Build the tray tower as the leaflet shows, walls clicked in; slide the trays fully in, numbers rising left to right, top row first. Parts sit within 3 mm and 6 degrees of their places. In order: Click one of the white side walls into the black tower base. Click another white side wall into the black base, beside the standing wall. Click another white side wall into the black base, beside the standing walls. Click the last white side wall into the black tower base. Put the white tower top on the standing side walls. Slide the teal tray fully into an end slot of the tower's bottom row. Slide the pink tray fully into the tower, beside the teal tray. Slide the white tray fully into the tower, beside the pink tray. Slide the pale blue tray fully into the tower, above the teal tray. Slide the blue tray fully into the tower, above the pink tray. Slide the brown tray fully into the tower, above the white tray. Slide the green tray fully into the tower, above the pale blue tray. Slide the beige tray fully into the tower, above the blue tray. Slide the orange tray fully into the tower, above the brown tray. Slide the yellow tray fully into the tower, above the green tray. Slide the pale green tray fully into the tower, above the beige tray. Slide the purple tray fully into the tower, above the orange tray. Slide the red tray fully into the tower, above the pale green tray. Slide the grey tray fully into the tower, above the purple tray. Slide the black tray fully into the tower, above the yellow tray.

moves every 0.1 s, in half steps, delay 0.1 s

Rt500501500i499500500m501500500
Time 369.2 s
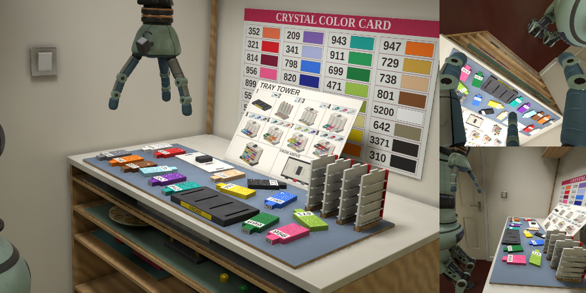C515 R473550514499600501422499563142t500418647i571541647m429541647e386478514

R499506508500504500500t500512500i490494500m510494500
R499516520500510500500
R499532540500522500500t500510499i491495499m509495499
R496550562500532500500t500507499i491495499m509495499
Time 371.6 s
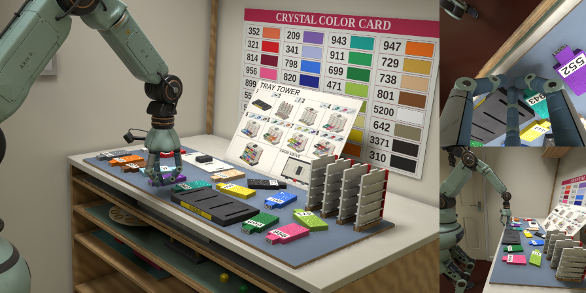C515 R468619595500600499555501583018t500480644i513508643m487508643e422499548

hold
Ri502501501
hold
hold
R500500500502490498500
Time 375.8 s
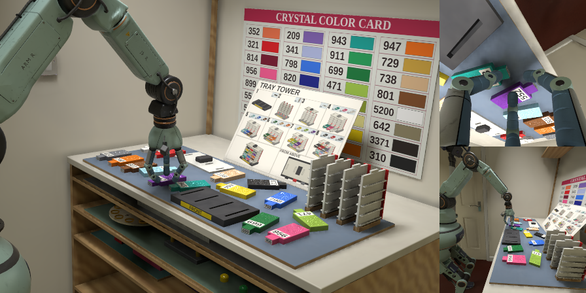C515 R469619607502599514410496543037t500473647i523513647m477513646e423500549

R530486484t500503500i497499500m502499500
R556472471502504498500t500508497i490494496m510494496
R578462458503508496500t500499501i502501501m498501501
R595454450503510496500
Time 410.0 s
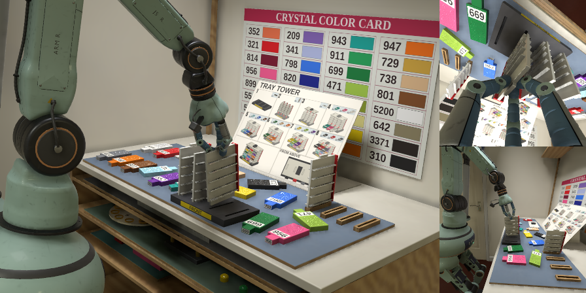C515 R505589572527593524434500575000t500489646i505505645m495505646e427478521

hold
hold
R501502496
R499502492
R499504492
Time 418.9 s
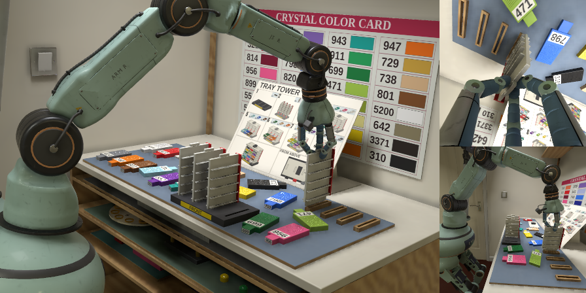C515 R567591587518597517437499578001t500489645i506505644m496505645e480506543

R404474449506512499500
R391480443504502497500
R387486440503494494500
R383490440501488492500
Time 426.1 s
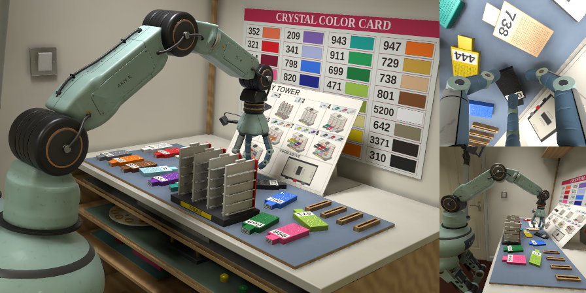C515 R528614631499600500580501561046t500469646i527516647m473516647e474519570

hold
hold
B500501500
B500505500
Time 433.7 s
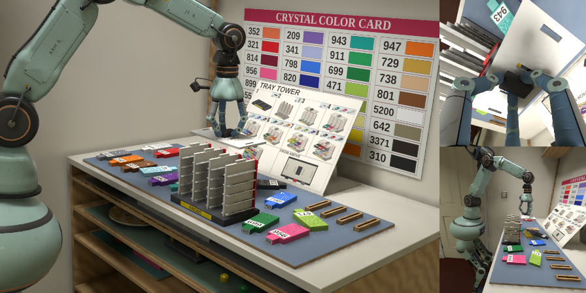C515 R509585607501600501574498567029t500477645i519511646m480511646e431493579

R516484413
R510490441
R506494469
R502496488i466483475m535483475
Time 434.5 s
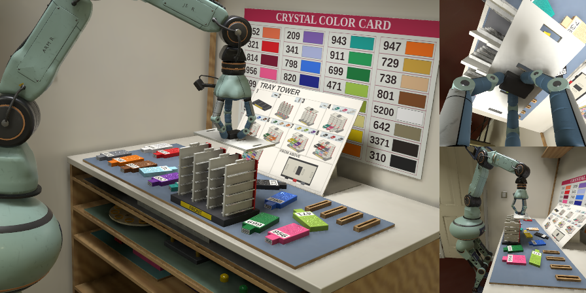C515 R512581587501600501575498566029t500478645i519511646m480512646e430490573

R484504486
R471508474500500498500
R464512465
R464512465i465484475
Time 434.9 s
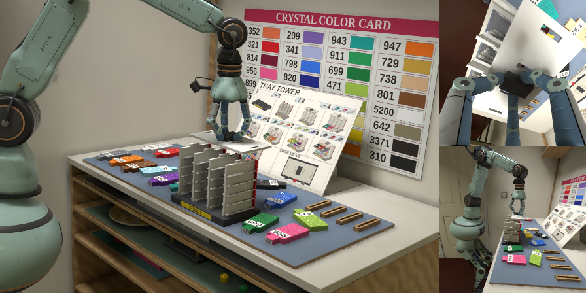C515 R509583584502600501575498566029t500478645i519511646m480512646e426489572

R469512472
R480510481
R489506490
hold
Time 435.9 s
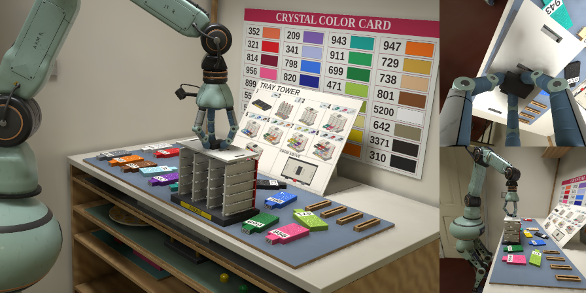C515 R502586577502600501575498566029t500478645i519512646m480512646e421486570

R500506500500498500500
R500510500
R500512500
R500512500
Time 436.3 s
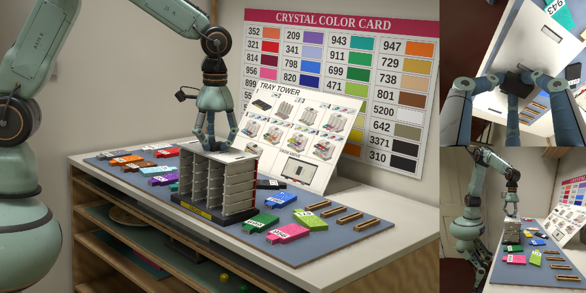C515 R502587577502600501574498567029t500478645i519512646m480512646e422486570

R500510500
R500512500
R500500500t500524487i466484476m537483474
hold
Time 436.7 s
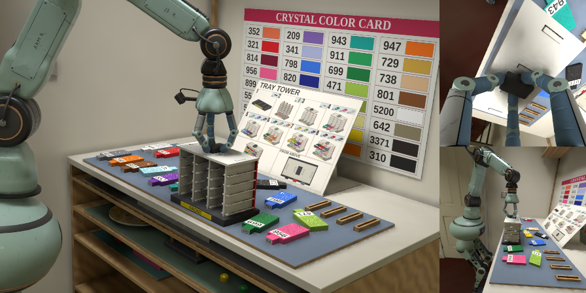C515 R501588577502600501574498567029t500479645i519512645m480512646e422486570

Ri465483475
R500500500
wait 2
Rt500519491i470486482m531485481
Rt500507497i487494495m513494495
Rt500499500i501500500m499500500
Rt500497500i502501500m498501500
Rt500496500i503502500m497502500
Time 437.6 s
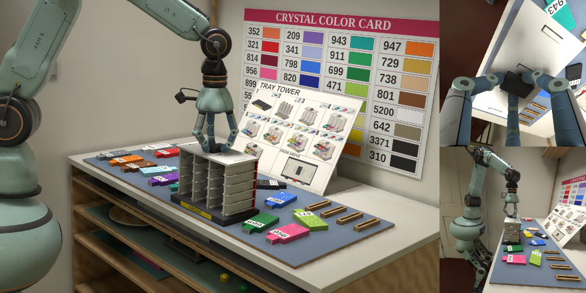C515 R502588577502600501574498567033t500477645i521513646m478513647e422486570

Rt500490501i509505500m492505500
Ri510505500m492505500
Ri511505500m495503500
Rt500496501i510504501m496501501
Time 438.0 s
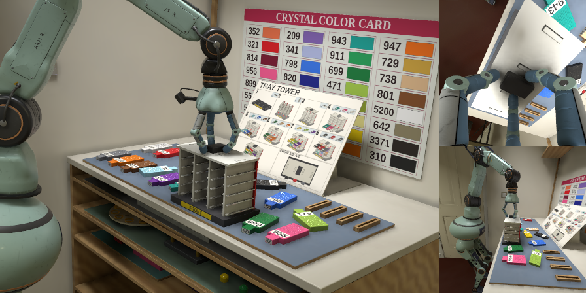C515 R502588577502600501574498567048t500468646i526516645m472517646e422486570

Rt500497501i508503501
Rt500497501i505502501m499500500
R500492500t500497501i501500501
R500478500i496498500
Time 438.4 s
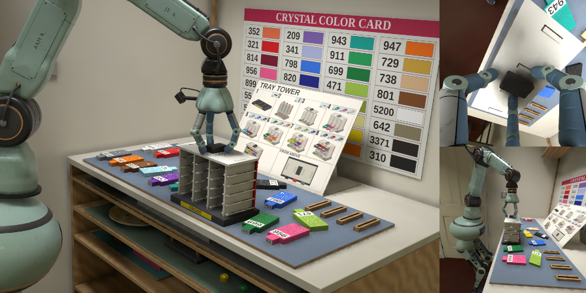C515 R501588577502600501574498567057t500466646i535520646m470517647e422486570

R500470500t500499500i495498500
R500472500t500501500
R500482500
hold
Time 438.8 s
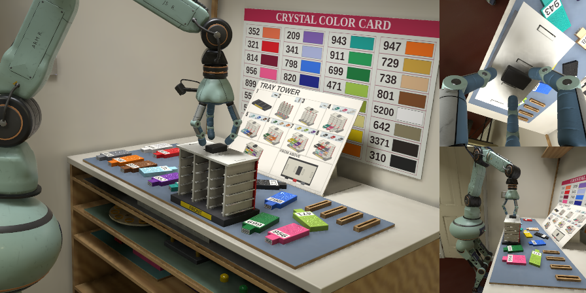C515 R502582577502600501574498567055t500464647i531518647m470518646e420485570

hold
hold
R494494513500508502500t500506500i496497500m504497500
R486490532500516502500
R469494554500528500500t500506500i496498500m504498500
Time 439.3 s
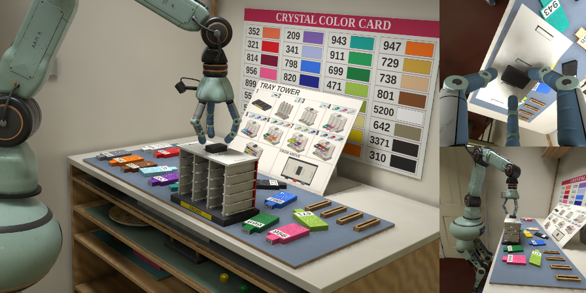C515 R501581578502600501576498565052t500466647i530517647m470517646e420485570

R448500572502538500500t500504500i496498500m504498500
R430510583502548502500t500503499i497498499m503498499
R418522588502552502500t500511496i487492495m513492495
R414530585502550502500t500504499i496498499m504498499
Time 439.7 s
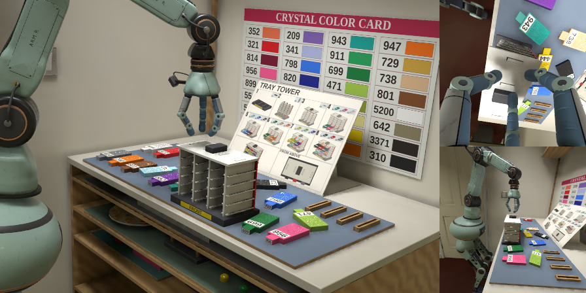C515 R491582593501600500591499542040t500473647i525514646m475514646e413483572

R417538578502546500500t500508497i490495496m510495496
R436558558502526500500t500494502i505503503m495503503
R457578535502504502500
R483598510501482504500t500494502
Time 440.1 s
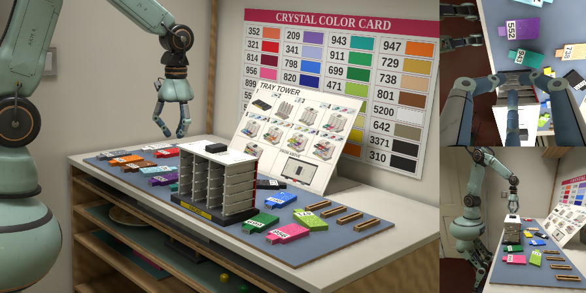C515 R474591609501600499599499513023t500480644i517510644m483510644e407482574

R501608492502468502500
R506600485502466500500
R506580487502474500500
R503552492500486500500
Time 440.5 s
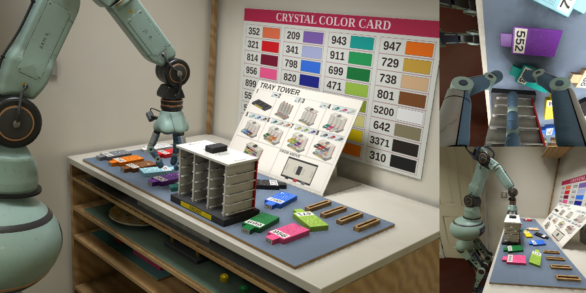C515 R472613609499600500595501531036t500474646i523513647m477513647e418487580

R501530496500494500500
R500512500
hold
hold
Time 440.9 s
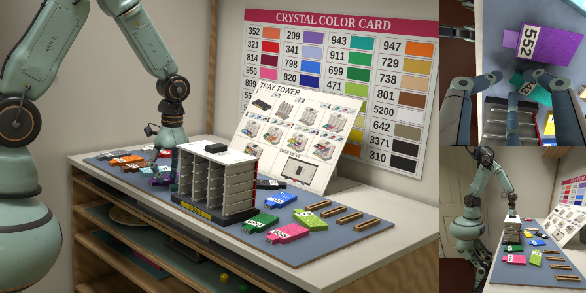C515 R472620608499600500593501537036t500474646i523513647m477513647e424490583

R500506498
R501514496500498500500
R501522496
R500526498
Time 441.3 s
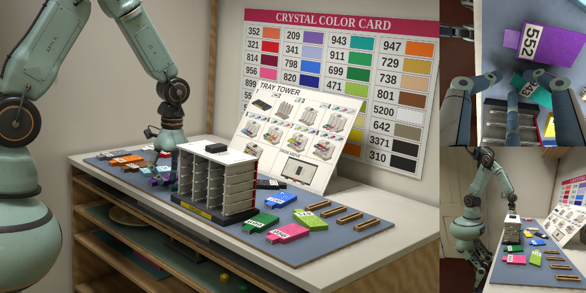C515 R472622607499600500592501538036t500474646i523513647m477513647e425490583

R500522498
R500514500
hold
R498506500i500501500
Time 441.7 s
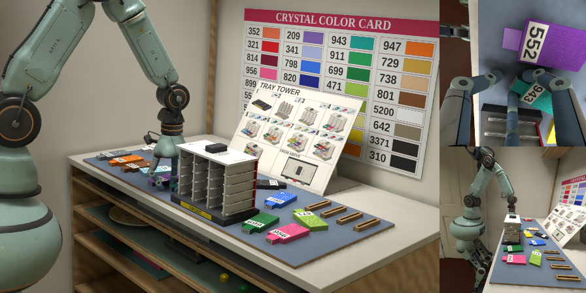C515 R472626607499600500592500538036t500474646i523512646m477513646e427492584

hold
Ri500501500
R500506500t500505500i495498500m505498500
R502504502t500511500i490495500m510495500
R506502503m510494500
Rt500507500i491495500m512494500
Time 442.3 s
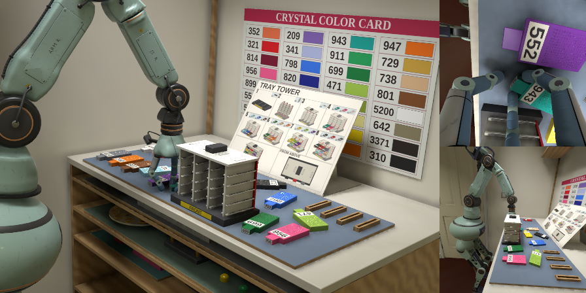C515 R473626607500600500592500538031t500478646i520511647m478512647e427492584

R501504504500500500500t500505497i491495495m512495494
Rt500511493i482491488m521490487
Rt500516489i475487481m529487480
Rt500513492i475490483m527490483
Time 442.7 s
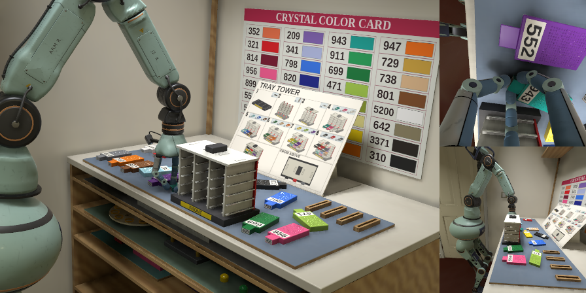C515 R473626607500600500592500538016t500489643i516505646m481506646e427492585

Rt500511494i475491485m526491485
hold
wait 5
R500494500
R500484500
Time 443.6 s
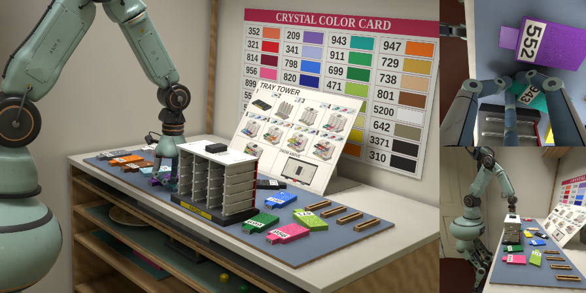C515 R473626608500600500592500538014t500490642i516504645m482505645e428492585

R496464497500494500500
R491444495500488500500m527492484
R479422491500478500500
R469404488500466498500
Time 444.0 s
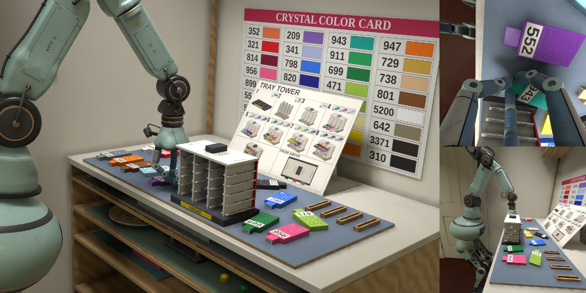C515 R473619607500600500591500542014t500491642i516505645m482505645e422489582

R460390483500458498500
R459388474502456498500
R470398456502470498500
R484422435t500509495i474492484
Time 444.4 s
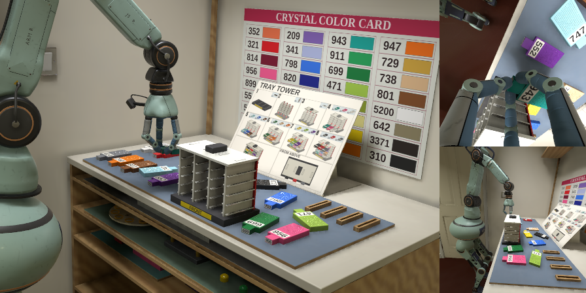C515 R465596603502600502575497567014t500491642i516505645m482506645e401480571

R504448410502514500500
R519470390502536500500
R529482377502550500500
R533486373502554500500
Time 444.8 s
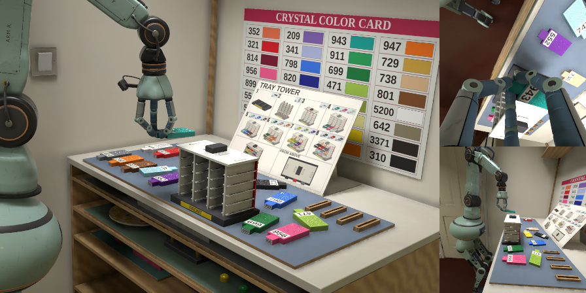C515 R465583585503600505580495560014t500491642i516505645m482506645e388478566

R533490371502554500500
R531494375502552500500
R519512400500534500500
R506534428500510498500
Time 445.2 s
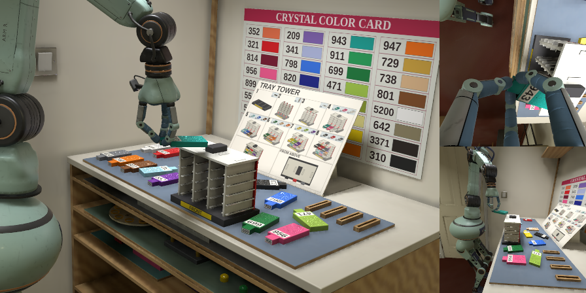C515 R471581558505600507597494525014t500491642i516505645m482506645e392478567

R488566470499478496500
R473590506497452494500
R462606529495438493500
R461606537497434494500
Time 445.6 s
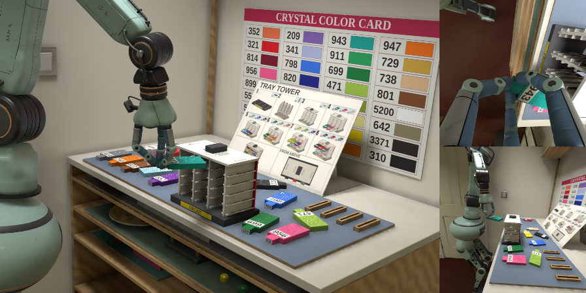C515 R469594550506599508593491537013t500491642i516505645m482506645e398479566

R469594534497444494500
R480574526499460494500i473493484m528492484
R492548515501478496500
R499528508
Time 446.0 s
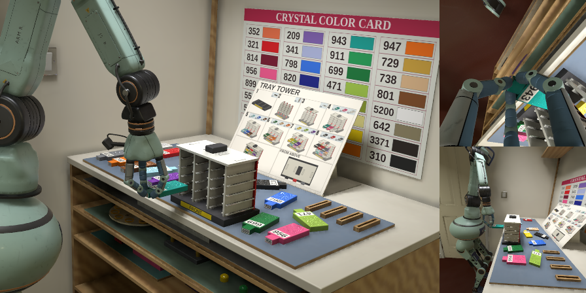C515 R463614557507599508570489571013t500491642i516505645m482506645e408481565

R502510502500498500500
R500502500
hold
hold
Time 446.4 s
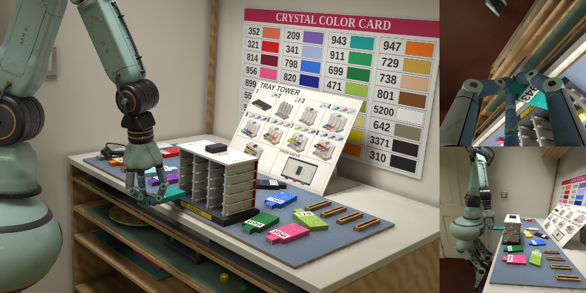C515 R462618558507599509567489574013t500491642i516505645m482506646e412482565

R499502506500504500500
R500504512500506500500
R504506513500504500500
R509508511
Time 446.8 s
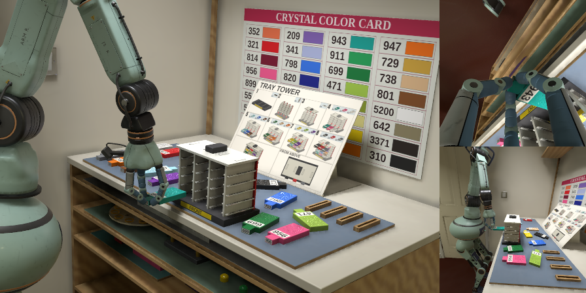C515 R462618560508599508569489572013t500491642i516505645m482506646e412482565

hold
R502502502i473493483m528493483
hold
hold
R500498500500502500500t500508496
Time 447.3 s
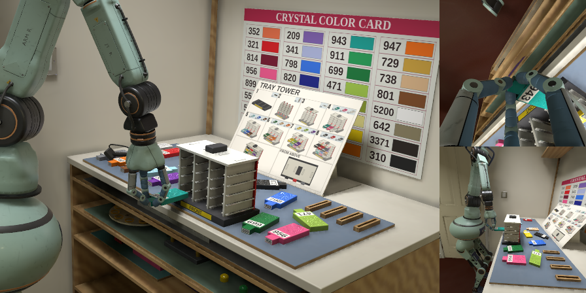C515 R464619561508599508569489572013t500491642i516505645m482506645e414483566

R502498500m529493483
R506500503
R510500503i472493483
R512500502
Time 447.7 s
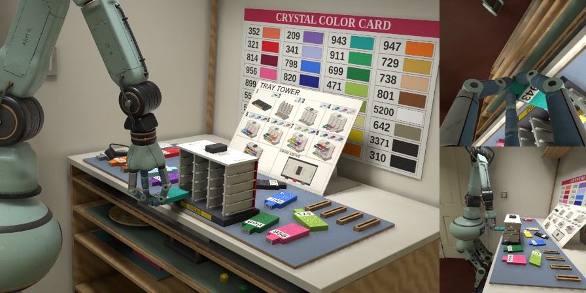C515 R464619561508599508570489571013t500491642i516505645m482507646e414483566

R512500500t500507496m528492484
R512500500
R510500501
R507500507500502500500m529492483
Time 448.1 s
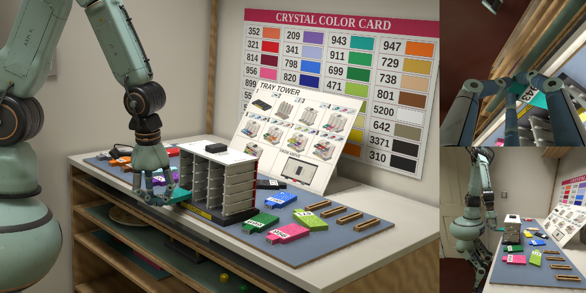C515 R467619561508599508570489571013t500491642i516505645m482507646e416483566

R503498510500504500500
R501498508
Rm528492483
R500500500
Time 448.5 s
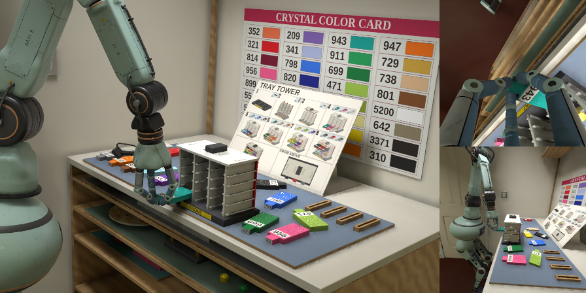C515 R467619563508599508571489570013t500491642i516505645m482507646e416483566

hold
hold
R501500506500504500500
R504500517500506500500
R516500530502506498500
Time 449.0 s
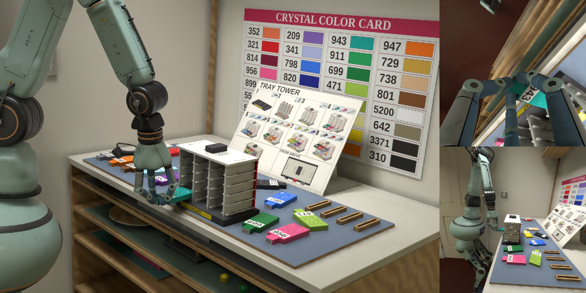C515 R468619563508599508572489569013t500491642i516505645m482507646e416483566

R529502540502508498500t500506497
R531504538502506498500
R530502532503502496500
R520500519i471493482
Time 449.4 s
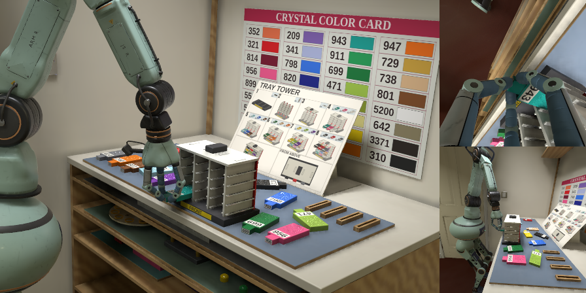C515 R473620571509599508575488565014t500491642i516506645m482506646e419485568

R507500507m529493483
R500500502502500500500
Ri472494483
hold
